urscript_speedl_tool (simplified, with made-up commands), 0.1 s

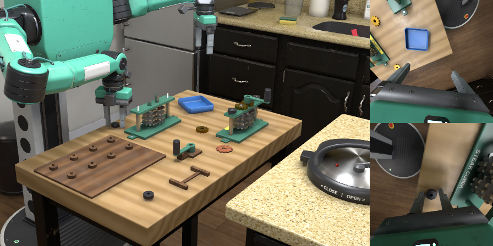R -220 683 1570, 1 100 0, 98 -1 -21, 38. L 77 496 1853, 0 100 -2, -31 2 95, 110. Base. Camera 699, 1 40 92, 100 -1 0

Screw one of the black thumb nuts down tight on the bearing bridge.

right: speedl(in_tool([0.000, 0.000, 0.000, 0.02, -0.01, 0.00]), a=5)
right: rq_move(208)
left: speedl(in_tool([0.000, 0.000, 0.000, 0.00, 0.00, 0.00]), a=5)
left: rq_move(0)
set_base([0.000, 0.000, 0.00])
